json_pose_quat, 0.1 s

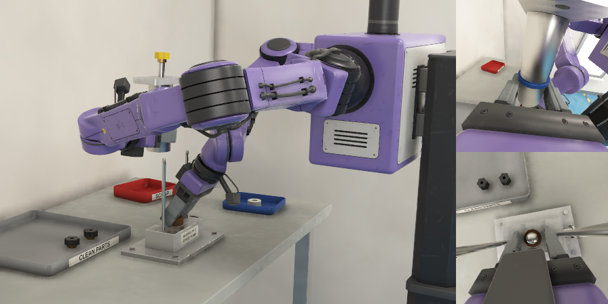R 449 132 889, 57 4 -82, 8 -100 0, 51. L 441 209 1080, 7 -98 -17, -100 -7 -1, 50. Base. Camera -411 1482 1348, 47 -86 -19, -88 -48 3
{"right": {"position": [0.449, 0.132, 0.889], "rotation": [0.012, -0.954, -0.036, -0.299], "gripper": 0.051}, "left": {"position": [0.441, 0.209, 1.080], "rotation": [0.436, 0.559, -0.523, 0.473], "gripper": 0.050}, "base": [0.000, 0.000, 0.000]}

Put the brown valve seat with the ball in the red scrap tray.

{"right": {"position": [0.448, 0.131, 0.890], "rotation": [0.010, -0.952, -0.037, -0.302], "gripper": 0.011}, "left": {"position": [0.440, 0.209, 1.084], "rotation": [0.437, 0.557, -0.522, 0.476], "gripper": 0.040}}
